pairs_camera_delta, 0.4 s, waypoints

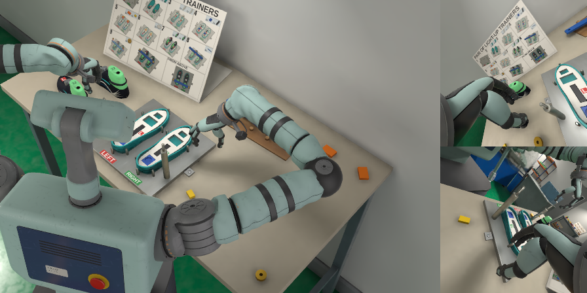R -34 -8 1447, -1 63 77, -99 -12 8, 52, tips 12 7 104, 18 72 105, 3 72 105. L -355 -173 1445, -2 64 77, -29 73 -62, 31, tips 13 -18 104, 18 -61 105, 3 -61 105. Base. Camera 1195, 1 -64 -77

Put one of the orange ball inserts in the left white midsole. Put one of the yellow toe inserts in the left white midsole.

R: position x=+137 y=+11 z=-11 rotation rx=-0.5 ry=+16.1 rz=+19.6 grip=+1 thumb thumb_x=+0 thumb_y=+0 thumb_z=+0 index index_x=+0 index_y=+1 index_z=+0 | L: position x=+118 y=+59 z=-18 rotation rx=-0.1 ry=+10.5 rz=+11.7 thumb thumb_x=+0 thumb_y=+0 thumb_z=+0 index index_x=+0 index_y=+0 index_z=+0 middle middle_x=+0 middle_y=+0 middle_z=+0 | base forward=+0 left=+0 turn_left=+0.0
